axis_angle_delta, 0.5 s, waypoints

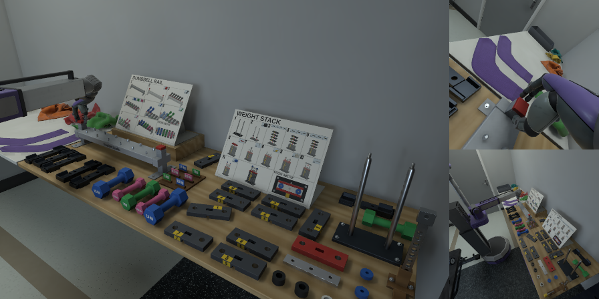R 793 285 126, 0 0 -100, 2 100 0, 39, tips 15 21 122, 23 75 123, 7 75 122, -8 29 68, -17 30 59. Base. Camera -146 -1029 630, 81 42 -41, 47 -88 2

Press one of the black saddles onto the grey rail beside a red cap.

position: -0.8 0.1 0.9; rotation: -0.24 -0.65 -0.72 0.3; gripper: 4.8; thumb: 0.0 -0.5 0.0; index: 0.0 0.4 0.0; middle: 0.0 0.5 0.0; ring: 0.0 0.3 0.9; little: 0.0 0.2 1.0
base: 0.0 0.0 0.0
